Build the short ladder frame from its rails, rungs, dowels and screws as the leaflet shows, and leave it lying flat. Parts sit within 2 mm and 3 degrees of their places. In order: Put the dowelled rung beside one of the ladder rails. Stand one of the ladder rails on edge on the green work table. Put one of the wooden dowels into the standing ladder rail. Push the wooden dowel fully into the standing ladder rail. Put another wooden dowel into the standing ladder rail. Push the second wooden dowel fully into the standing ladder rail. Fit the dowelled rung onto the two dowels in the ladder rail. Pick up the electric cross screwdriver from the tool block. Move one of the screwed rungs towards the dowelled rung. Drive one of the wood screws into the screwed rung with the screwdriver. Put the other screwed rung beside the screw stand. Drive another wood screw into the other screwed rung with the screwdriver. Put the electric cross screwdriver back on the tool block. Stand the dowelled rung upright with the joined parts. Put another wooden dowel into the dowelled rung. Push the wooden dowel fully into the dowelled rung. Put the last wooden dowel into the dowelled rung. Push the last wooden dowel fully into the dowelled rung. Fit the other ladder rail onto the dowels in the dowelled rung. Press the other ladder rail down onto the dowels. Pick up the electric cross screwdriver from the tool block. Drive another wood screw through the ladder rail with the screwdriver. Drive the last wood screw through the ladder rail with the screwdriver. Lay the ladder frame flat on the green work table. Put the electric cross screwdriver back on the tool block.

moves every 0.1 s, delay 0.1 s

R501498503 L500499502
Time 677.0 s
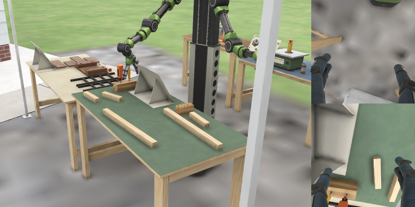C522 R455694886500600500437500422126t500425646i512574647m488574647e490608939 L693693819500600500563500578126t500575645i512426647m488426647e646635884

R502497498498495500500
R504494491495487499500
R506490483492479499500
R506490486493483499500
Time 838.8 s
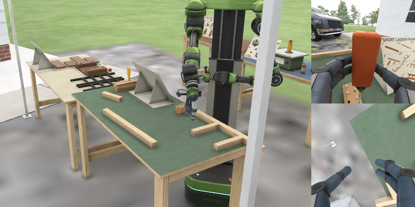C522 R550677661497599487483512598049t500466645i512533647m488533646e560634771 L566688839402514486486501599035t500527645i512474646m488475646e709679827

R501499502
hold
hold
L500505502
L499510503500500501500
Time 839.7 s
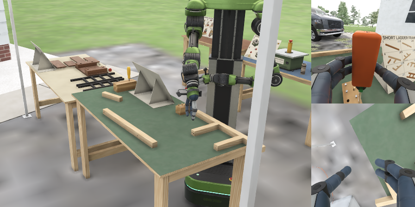C522 R550677661497599487483512598049t500466645i512533647m488533646e560634771 L565692839402513486486501599035t500527645i512474646m488475646e709679827

L500507501
L500506501
hold
L501504501
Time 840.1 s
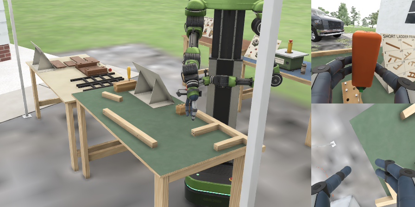C522 R551677661497599487483512598049t500466645i512533647m488533646e560634771 L565694839402512486486500599035t500527645i512474646m488475646e708679827

hold
L501504501
hold
R500499501
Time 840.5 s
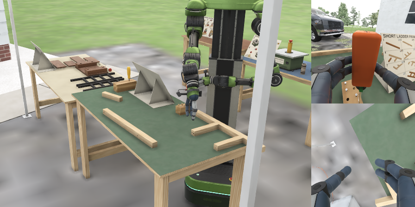C522 R551677661497599487483512598049t500466645i512533647m488533646e560634771 L565694839402512486486500599035t500527645i512474646m488475646e708679827

hold
hold
hold
L500498502
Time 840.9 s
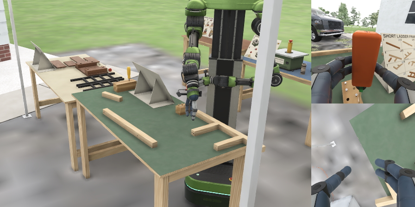C522 R551677661497599487483512598049t500466645i512533647m488533646e560634771 L565694839402512486486500599035t500527645i512474646m488475646e708679827

L500494502
L500490501
L500486501
L501482501
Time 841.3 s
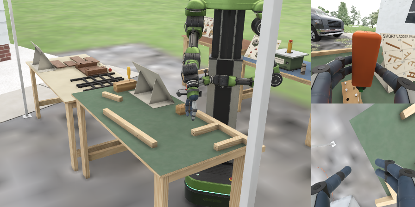C522 R550678661497599487483512598049t500466645i512533647m488533646e560634771 L565692840402513486486500599035t500527645i512474646m488475646e709679827

L501478501
L501474501
L500471501
L500470501
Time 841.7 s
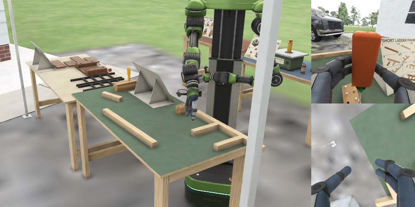C522 R550677661497599487483512598049t500466645i512533647m488533646e560634771 L566685839402513486486500599035t500527645i512474646m488475646e709679827

L500472501
L500481502
hold
hold
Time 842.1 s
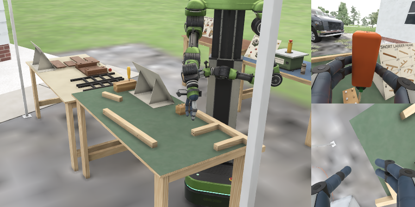C522 R550677661497599487483512598049t500466645i512533647m488533646e560634771 L565677839402513486486500599035t500527645i512474646m488475646e708679826

hold
L503492500500500502500
L506484498500500504500
L507476495500500505500
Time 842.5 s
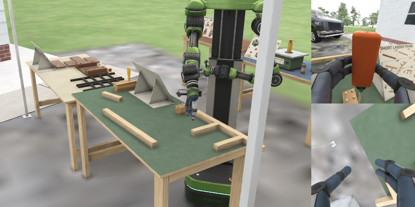C522 R550678661497599487483512598049t500466645i512533647m488533646e560634771 L566675839402511486486500599035t500527645i512474646m488475646e709679827

L506473494500499505500
L502476497500498504500
L500483500500497503500
hold
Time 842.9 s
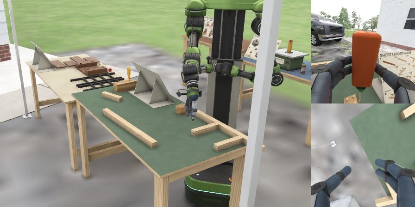C522 R551677661497599487483512598049t500466645i512533647m488533646e560634771 L567667837401506484484499599035t500527645i512474646m488475646e710679827

hold
hold
hold
B503503501
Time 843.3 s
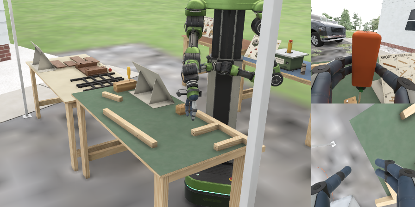C522 R550678661497599487483512598049t500466645i512533647m488533646e560634771 L567666838402506483483499599035t500527645i512474646m488475646e710679827

B510512504
B518522506
B520525507
B514517505
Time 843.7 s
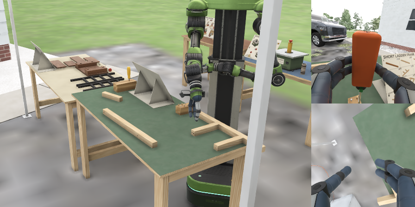C522 R558677653498599487481512597049t500466645i512533647m488533646e567634762 L573666830402506482482499598035t500527645i512474646m488475646e716679821

hold
hold
hold
hold
